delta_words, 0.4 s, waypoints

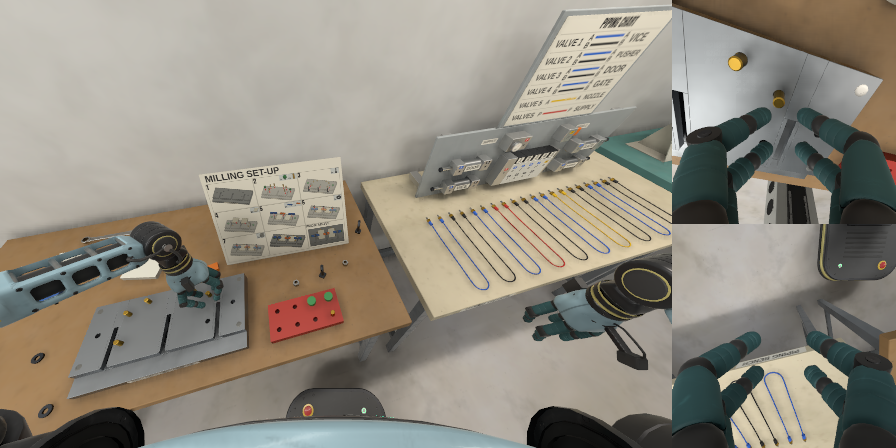R 450 505 140, 0 100 0, -100 0 0, 40, tips 19 -28 131, 19 28 131, -19 28 131, -19 -28 131. L -350 590 245, 8 99 -11, 85 -1 53, 22, tips 19 19 131, 19 -19 131, -19 -18 131, -19 19 131. Base. Head 0 50. Camera 667, 0 76 65, 100 0 0

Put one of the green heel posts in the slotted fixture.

R right 0 open 1t500500500i500500500m500500500r500500500 L right 108 up 22 away 2 tipaway 1 ccw 27 tipright 3 open 1t500500500i500500500m500500500r500500500
